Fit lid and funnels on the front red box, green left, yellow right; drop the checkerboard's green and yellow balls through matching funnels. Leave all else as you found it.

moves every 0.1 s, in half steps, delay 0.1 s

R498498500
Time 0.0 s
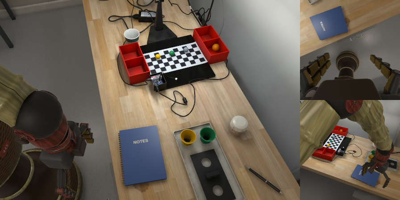C557 R453655299500600500492500400132e383509316

B503502500
B510508500
B519515500
B527520500
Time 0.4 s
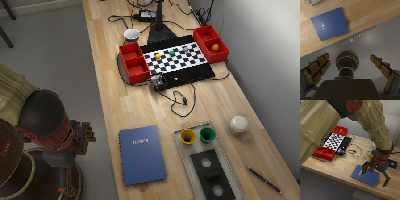C557 R455655300500600500492500400132e385509317

B531524500
B532525500
B529522500
R492492498 B523517500
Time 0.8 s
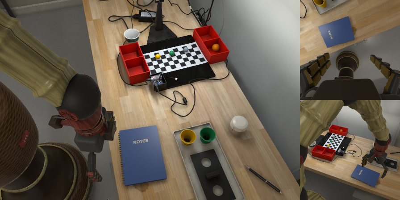C557 R469656310499600500492500400132e398510325

B514511500
hold
hold
hold
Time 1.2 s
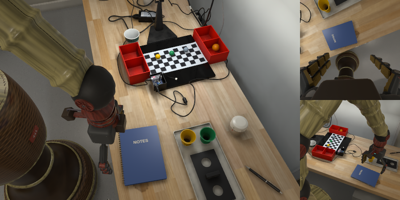C557 R474655313500600500492500400132e403509330

hold
hold
R512502499500500500460
R524504497500498500460
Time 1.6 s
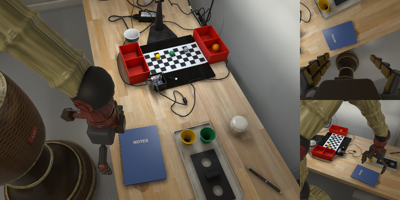C557 R474655313500600500492500400132e404509330

R548512494500494500460
R572518493500492500500
R594526490500490500500
R604528490500486498500
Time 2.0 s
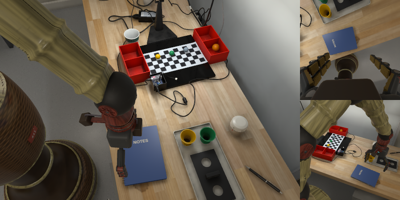C557 R484658312499600500495500400131e412514328

R606530489500484496460
R606528489500484496460
R606528491500484498460
R608528491500482496460
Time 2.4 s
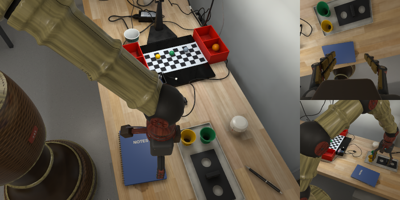C557 R509665309498600500507500400096e428527326

R608532491500482496460
R606534489500484496460
R604536490500484498463
R602540490498486496500
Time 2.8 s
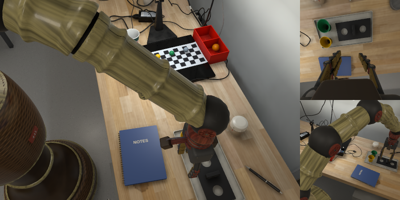C557 R532673308498600500519501402059e443545324

R594548490498490496500
R582550492500494496500
R556546494500496496500
R532538497
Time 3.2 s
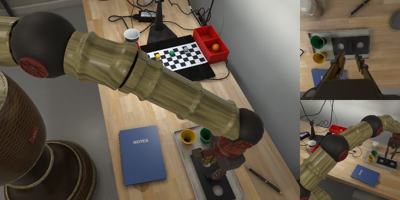C557 R551683306498600500526501403036e455569323

R512524499
R502510500
R498502500500500498500
hold
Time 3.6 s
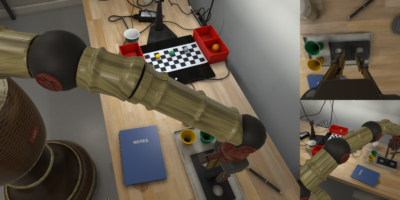C557 R554689306500600500526500403036e457578323

hold
hold
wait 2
R496494500
R494492500
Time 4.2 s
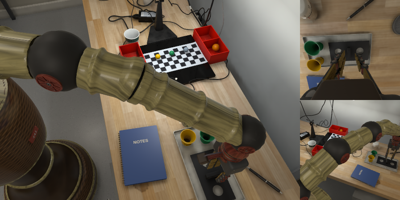C557 R554689306500600500526500403036e457578323

R494492500
hold
hold
hold
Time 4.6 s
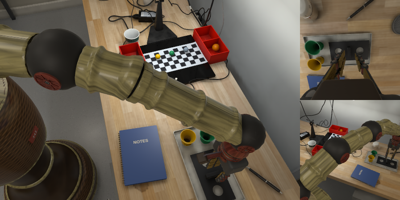C557 R553688306500600500526500403036e457577323

R496508500
R496522500
R496540502
R496546502
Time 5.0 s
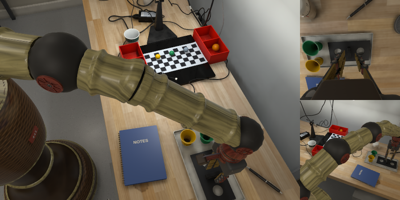C557 R553692306500600500526500403036e458579323

R494540504
R496524502
R498508500
R496500500
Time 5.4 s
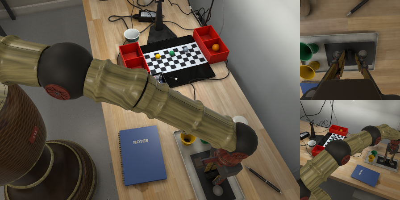C557 R553700306500600500526500403036e459585323

hold
R496496500500498500464
hold
hold
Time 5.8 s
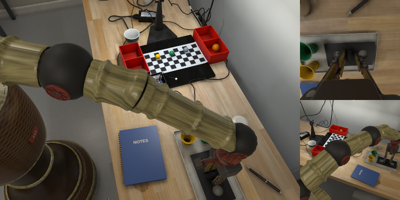C557 R553700306500600500527500404036e459586323

hold
hold
hold
hold
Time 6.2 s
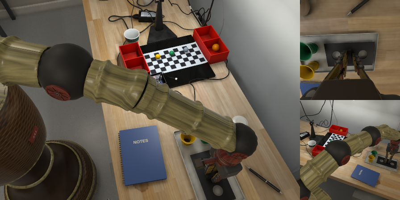C557 R553700306500600500527500404014e459586323

hold
hold
hold
R496494500
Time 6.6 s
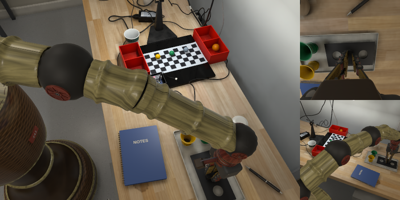C557 R553700306500600500527500404013e459586323

R496484500
R496466500
R496440500
R496418502
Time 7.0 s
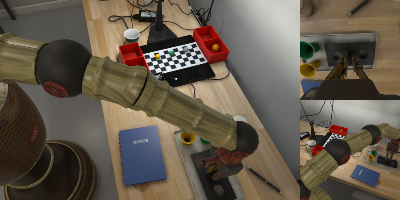C557 R553696306500600500527500404013e458583323

R489402515
R481398531
R466418558
R453446580
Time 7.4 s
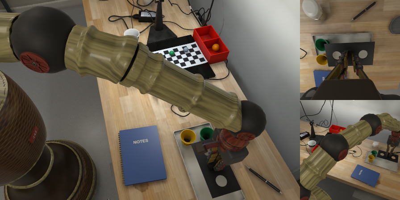C557 R551680309501600500527500404013e455567325

R446476594
R446488596
R444496598
R444496598502498500500
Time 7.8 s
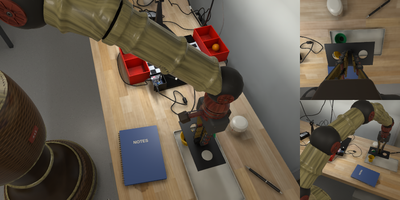C557 R542673327500600499527499404013e449552335

R444496596
R444496596
R444496596
R444496596502498502500
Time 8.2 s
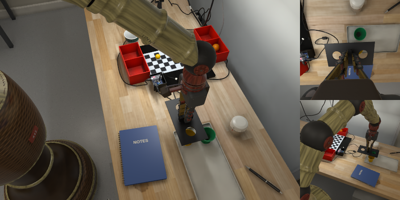C557 R529673351501600499528499404013e443543346

R444496596
R446494596
R444496596500498500500
R444496596
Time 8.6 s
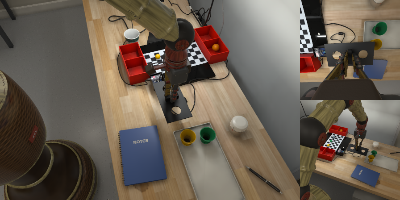C557 R518673371500600500529500404013e437537356

R444496596502498502500
R446496594502498502500
R446496594
R444496596
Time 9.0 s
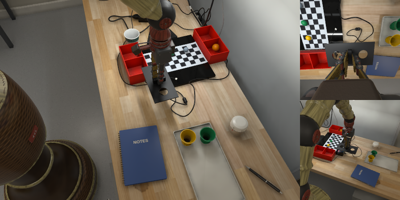C557 R507673392500600499530499405013e432534367

R444494596
R444494596502498500500
R444496596
R444498595
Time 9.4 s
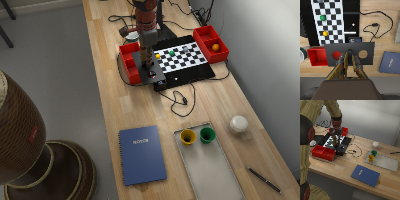C557 R495673413500600499531499405013e426532377

R448496592
R452498586
R461502568
R472506545
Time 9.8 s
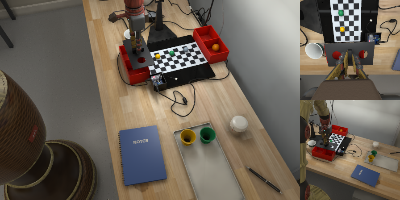C557 R485673432500600499531499405013e420532388

R483506523
R492504508
R496502500
hold
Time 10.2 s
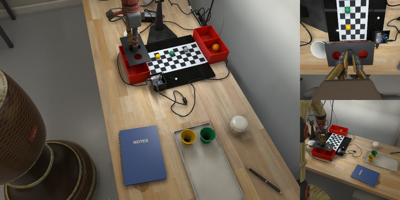C557 R482675436500600500531500405013e419534391

hold
R498494500
hold
hold
R500496496
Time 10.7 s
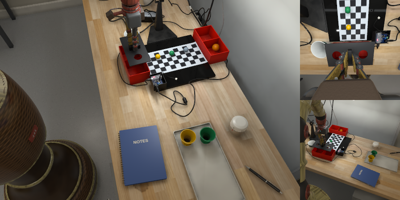C557 R482676437500600500531500405013e419534392

hold
hold
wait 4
R494502494
R490510490
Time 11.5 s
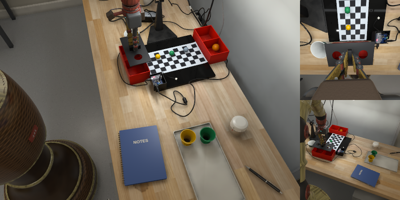C557 R482676436500600500531500405013e419534391

R487526489
R488536491
R490536492
R496524496
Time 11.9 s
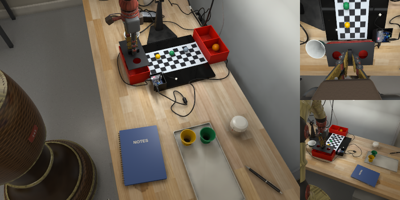C557 R481681435500600500531500405013e420536392

R498516498
R498512498
R498510498
R498508500
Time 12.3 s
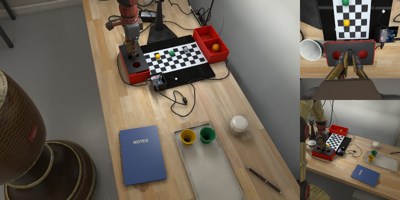C557 R480686434500600500531500405013e422539393

hold
R498502498
hold
hold
R498502498500500500512
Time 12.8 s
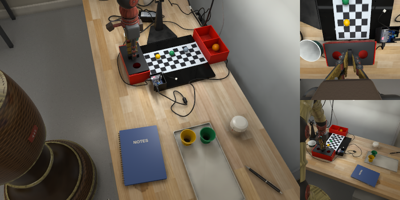C557 R480687435500600500531500405013e422540393

hold
hold
hold
hold
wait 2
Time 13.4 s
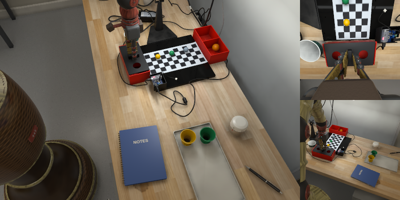C557 R480688435499600500531500405020e423541393

hold
R498490498
R498482498
R498468498500500500540
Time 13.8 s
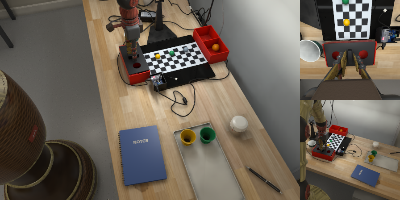C557 R480688435500600500531500405025e422540393

R498456498500500500540
R507452488500500500540
R523460465500500500540
R541476440500500500540
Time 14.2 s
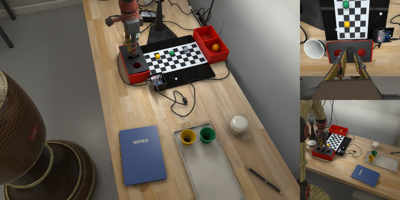C557 R481680434500600500531500405027e420535391

R559488421500500500540
R566496409
R568498407
R568496409
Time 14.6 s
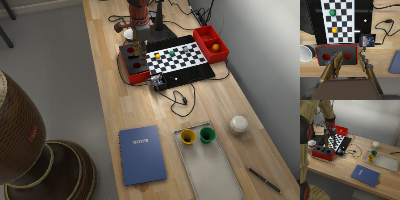C557 R492678419499600500531500405060e425535383

R566496409
R566498409
R568498409
R568498407
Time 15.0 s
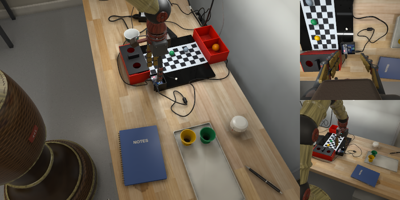C557 R507678401499600500531501405074e433538373

R568496407
R566498407
R566498409
R566498409
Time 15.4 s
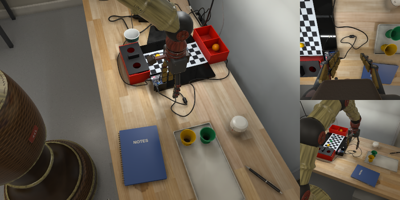C557 R522678381499600500531501405074e440543363

R566498409
R566498409
R566498409
R566500411
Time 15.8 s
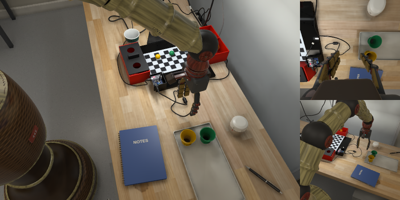C557 R536678363499600500531501405074e448552353

R562504413
R551510428
R536516448
R521516471
